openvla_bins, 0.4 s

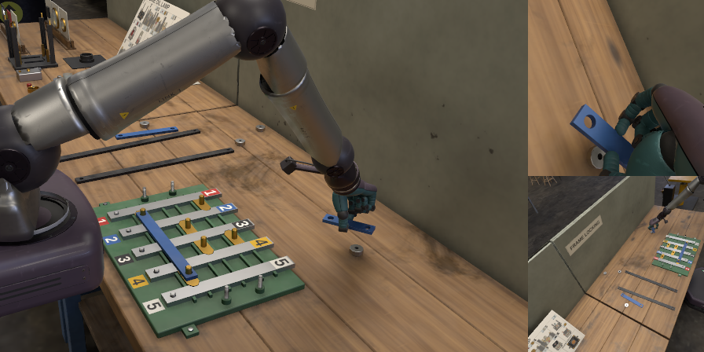R 179 105 1230, 12 91 39, 41 -40 82, 10, tips 18 28 108, 18 62 108, 6 45 63, -10 43 56, -22 41 51. Base. Camera 702, 5 -89 -45

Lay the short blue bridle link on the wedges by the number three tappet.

58 126 125 127 158 143 0 128 128 128 128 128 128 128 128 128 128 128 128 128 128 128 128 128 128
